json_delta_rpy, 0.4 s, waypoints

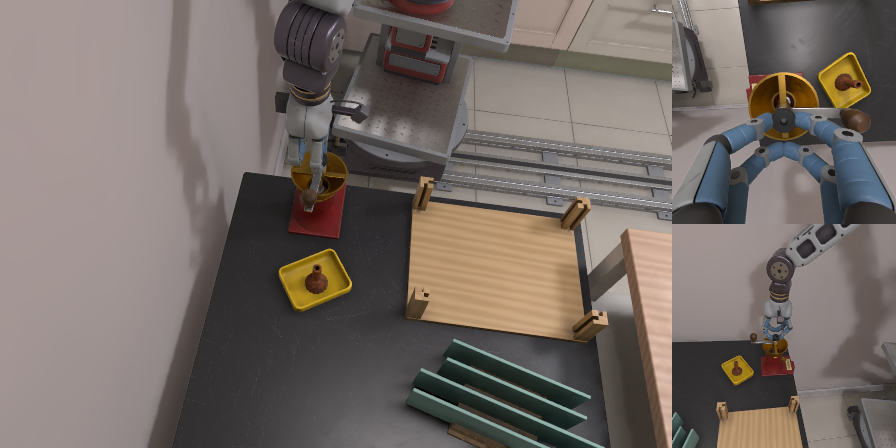R 831 -80 184, 0 1 -100, 99 14 0, 19, tips 18 -17 147, 18 18 147, -18 4 142, -18 -5 143. Base. Camera 1398 95 929, -52 -11 -85, -29 96 6

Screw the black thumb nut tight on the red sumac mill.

{"arm": {"position": {"x": -9.1, "y": 1.4, "z": 0.5}, "rotation": {"roll": 0.0, "pitch": 0.0, "yaw": -31.8}, "grip": 0.04, "thumb": {"thumb_x": 0.2, "thumb_y": 34.1, "thumb_z": -19.8}, "index": {"index_x": 0.0, "index_y": -46.7, "index_z": -31.6}, "middle": {"middle_x": 0.0, "middle_y": -32.5, "middle_z": -24.5}, "ring": {"ring_x": 0.0, "ring_y": 32.4, "ring_z": -23.8}}, "base": {"forward": -0.1, "left": 0.4, "turn_left": 0.0}}
